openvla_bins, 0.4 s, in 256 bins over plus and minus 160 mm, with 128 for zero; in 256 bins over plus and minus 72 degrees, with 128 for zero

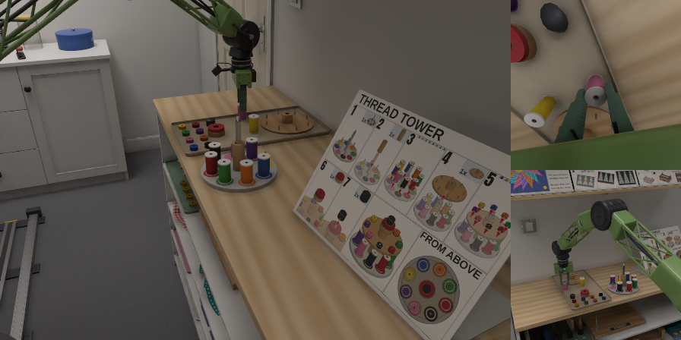R -44 -203 1419, 0 88 48, -18 -47 86, 30. Base. Camera 1369, 0 -88 -48

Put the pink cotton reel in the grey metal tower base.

127 105 100 128 128 128 0 128 128 128
